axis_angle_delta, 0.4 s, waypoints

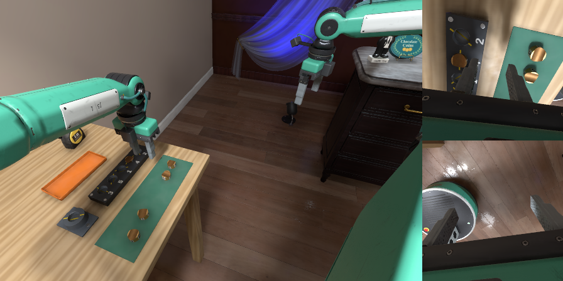R 409 -523 146, 0 0 -100, 0 -100 0, 110. L 655 -30 58, 0 0 -100, -91 -42 0, 43. Camera 194 144 502, 53 -52 -67, -71 -70 -1

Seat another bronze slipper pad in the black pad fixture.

right position: 0.0 0.0 0.0
left position: -5.8 -4.6 -0.9; rotation: 0.13 -0.07 0.99 0.8
